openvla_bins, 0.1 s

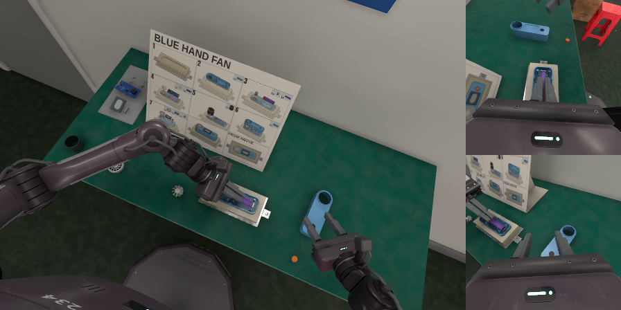R 218 168 658, -22 -53 82, 97 -18 15, 48. L 16 113 715, 67 54 52, -39 84 -38, 3. Base. Camera 776, 6 -38 -92

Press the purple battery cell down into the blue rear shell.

128 128 128 128 128 128 110 122 125 129 128 128 128 16 128 128 128
